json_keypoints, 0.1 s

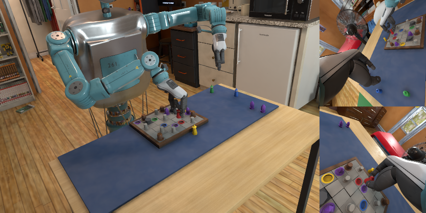R 572 18 859, 0 0 -100, 96 27 0, 3, tips 15 32 124, 16 57 126, 7 44 66. L 502 310 948, 1 0 -100, -81 59 0, 14, tips 15 -26 124, 16 -68 126, 6 -43 74. Base. Camera 1234 -482 1341, -74 47 -48, 58 81 -11
{"right": {"points": [571.7, 18.3, 979.3, 560.5, 14.8, 859.3, 582.9, 21.1, 859.3], "thumb": [14.8, 32.4, 124.4], "index": [15.8, 57.2, 126.2], "middle": [6.5, 44.1, 66.5]}, "left": {"points": [500.9, 310.3, 1067.9, 487.7, 320.5, 947.8, 515.4, 300.2, 948.0], "thumb": [14.9, -26.2, 124.2], "index": [15.5, -67.7, 125.8], "middle": [6.1, -43.4, 74.0]}, "base": [0.0, 0.0, 0.000]}

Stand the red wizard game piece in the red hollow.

{"right": {"points": [565.0, 31.7, 960.3, 555.3, 29.0, 840.3, 574.6, 34.4, 840.3], "thumb": [15.2, 39.9, 122.6], "index": [16.8, 49.6, 123.9], "middle": [6.5, 44.1, 66.3]}, "left": {"points": [501.0, 310.0, 1067.9, 487.8, 320.2, 947.8, 515.6, 299.9, 948.0], "thumb": [14.9, -26.4, 124.2], "index": [15.4, -67.5, 125.8], "middle": [5.7, -43.6, 73.5]}}
